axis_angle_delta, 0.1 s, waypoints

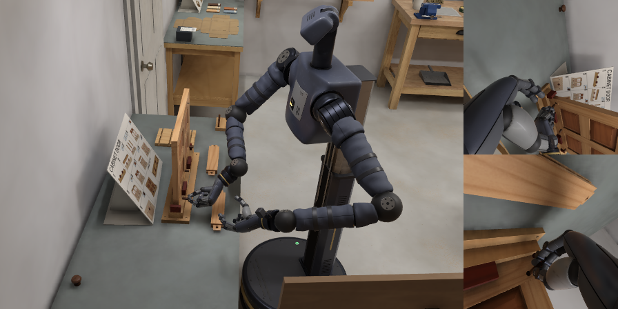R 533 44 90, 96 -25 -13, 8 71 -70, 0, tips 14 43 123, 24 58 126, 6 51 124, -10 43 56, -22 42 51. L 434 270 212, 33 -94 4, -65 -20 74, 67, tips 15 -6 124, 24 -88 126, 6 -88 126, -10 -40 66, -22 -39 59. Base. Camera 759 1440 1268, -22 -80 -56, -97 23 5

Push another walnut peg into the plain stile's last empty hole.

right position: 0.5 -0.2 -0.1; rotation: 0.27 0.83 0.49 1.0; thumb: 0.1 0.6 -0.2; index: -0.2 -0.7 -0.2; middle: 0.0 -0.1 -0.1; ring: 0.0 0.0 0.0; little: 0.0 0.0 0.0
left position: 0.0 0.0 0.0; gripper: 6.8; thumb: 0.0 0.1 0.0; middle: 0.0 -0.1 0.0; ring: 0.0 -0.1 -0.1; little: 0.1 0.0 -0.1
base: 0.0 0.0 0.0
